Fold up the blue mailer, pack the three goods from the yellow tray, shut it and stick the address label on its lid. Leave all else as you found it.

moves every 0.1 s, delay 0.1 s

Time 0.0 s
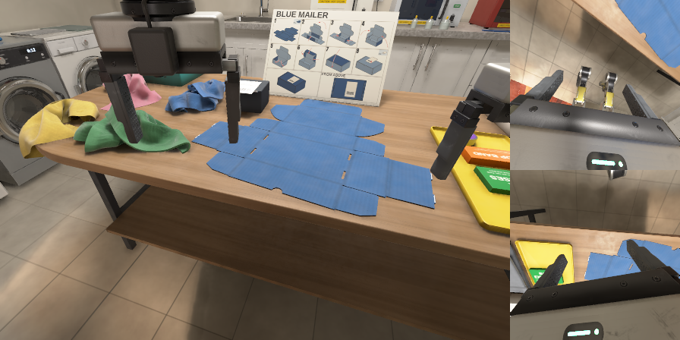C537 R574548312500600500400500501110e613492251 L478537316500600500600500500110e414494285

hold
R500498500 L500498500
R500493500e500493500 L500493500e500493500
R500486500e500486500 L500486500e500486500
R500481500e500481500 L500481500e500481500
R500477500e499479500 L500477500e501479500
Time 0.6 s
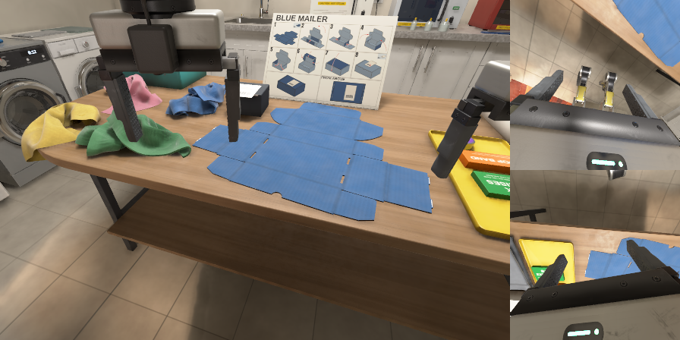C537 R574548312500600500400500501110e613492251 L478537316500600500600500500110e414494285

R500475500e499478500 L500475500e501478499
R500477500e500479500 L500477500e500479500
R500480500e500479500 L500480500e500480500
R500481500e500480500 L500481500e500480500
R500481500e500480500 L500481500e500480500
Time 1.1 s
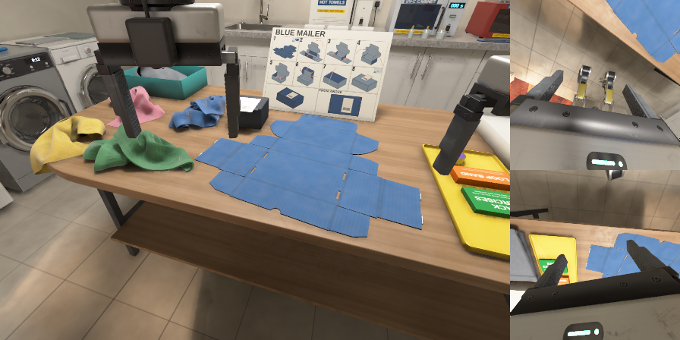C537 R574546312500600500400500500110e613491251 L478535316500600500600500500110e414493285

R500481500e500480500 L500481500e500480500
R500481500e500481500 L500481500e500481500
R500481500e500481500 L500481500e500481500
R500480500e500480500 L500480500e500481500
R500480500e500480500 L500480500e500480500
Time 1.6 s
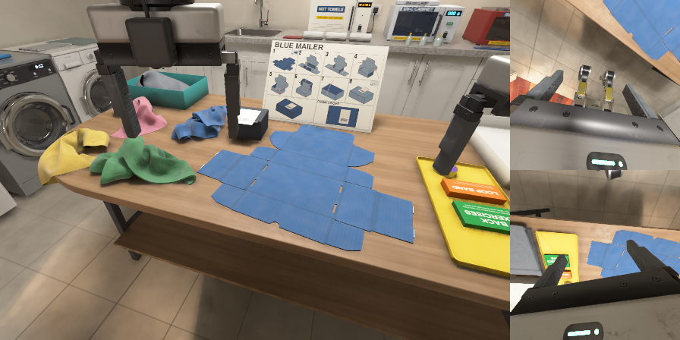C537 R574546312500600500400500501110e613491251 L478535315500600500600500500110e414493285

R500481500e500481500 L500481500e500480500
R500484500e501482501 L500484500e499482501
R500490500e501485501 L500490500e499485501
hold
hold
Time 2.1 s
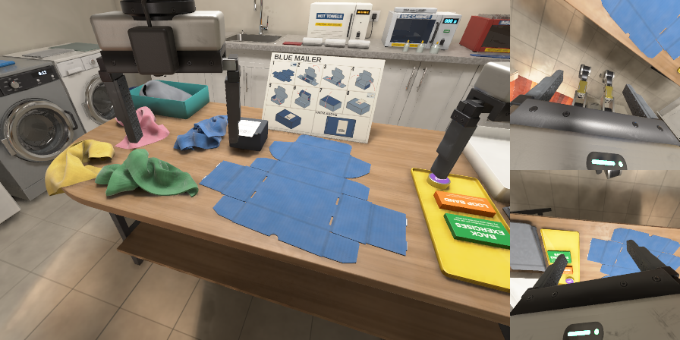C537 R574548312500600500400500500110e613492251 L478538316500600500600500500110e414494285

hold
hold
hold
R500499500 B500500498
B503500489
B508500473
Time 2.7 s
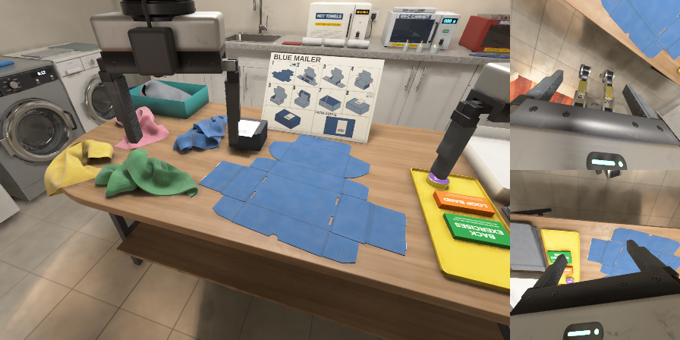C537 R574548312500600500400500501110e614492251 L478537316500600500600500500110e414494285

L501500501 B513500456
R501501500 L502500501 B516499444
R501500499 B517499438
B517499439
B515499445
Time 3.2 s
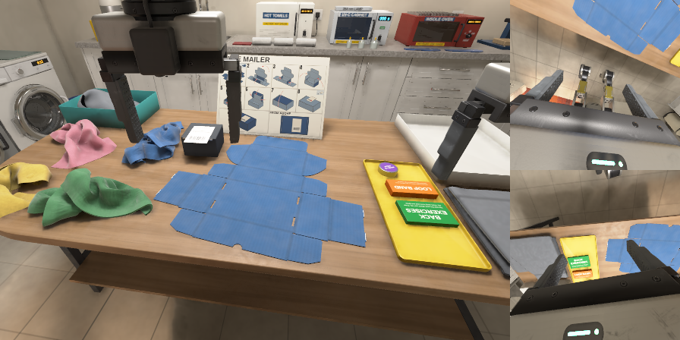C537 R574548311500600500400500501110e614492251 L478537316500600500600500500110e414494285

B512499456
R500500500 B508500472
hold
R498499501 L498500499
hold
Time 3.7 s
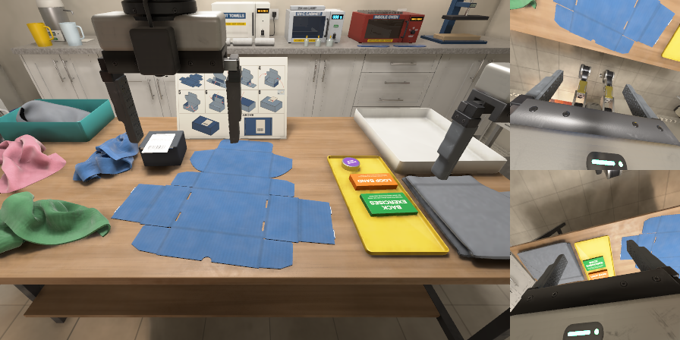C537 R574548312500600500400500501110e613492251 L478537315500600500600500500110e414494285

R500500500
hold
hold
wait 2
R500500501501502502500
R500500502501505505500
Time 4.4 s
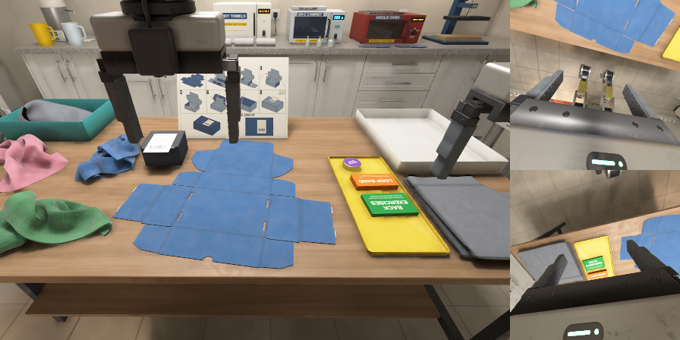C537 R574548312500600500400500501110e614492251 L478537315500600500600500500110e414494285

R499499503502509508500e505504493
R499499505503512511500
R499498507504515514500e510509488
R499497509504518517500e511511486
R498494511504521521500e512515484
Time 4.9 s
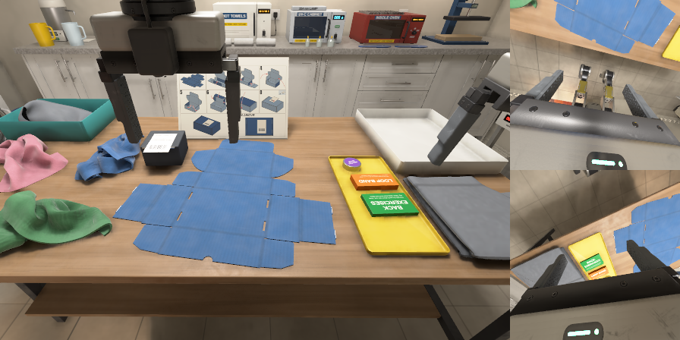C537 R574547314480598508405479522110e618497245 L478537315500600500600500500110e414494285

R498492514504524525500e514520483
R499489518503527529500e515524483
R501486521502528532500e514528484
R504483524501529536500e513532485
R507481527499530540500e512535488
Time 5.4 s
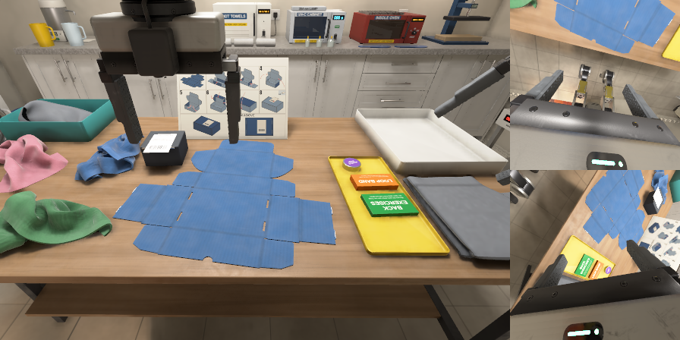C537 R573541324442574533451435558110e626510236 L478537315500600500600500500110e414494285

R510479529496530543500e511540491
R514479532493529547500e508543496
R518481534491527551500e506546498
R520486536489525554500e502549505
R520491539486522556500e498548511
